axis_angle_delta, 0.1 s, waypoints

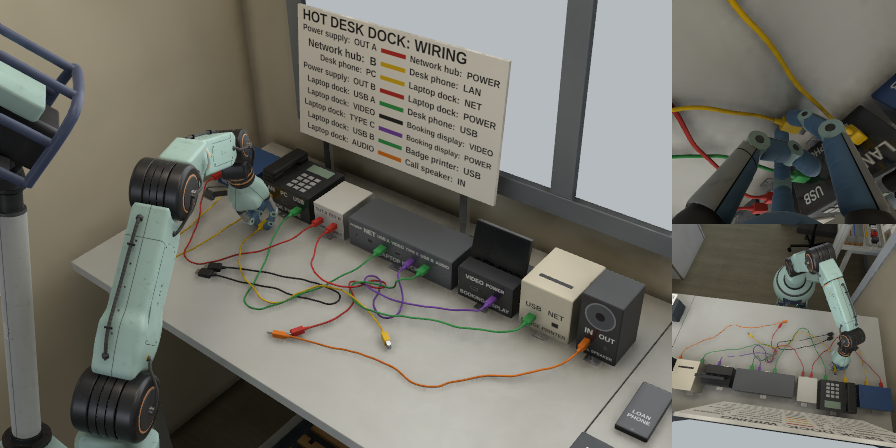R 581 260 15, 24 3 -97, 96 11 24, 21, tips 0 29 102, 12 4 148, -13 4 147. Base. Camera -506 -1006 1179, 59 56 -58, 65 -76 -7

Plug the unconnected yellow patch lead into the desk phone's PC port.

position: -0.1 0.0 0.7; rotation: 0.29 0.96 0.00 0.3; gripper: 0.6; thumb: 0.0 0.0 0.0; index: -1.9 -0.3 -0.9; middle: 1.9 -0.2 -0.9
base: 0.0 0.0 0.0
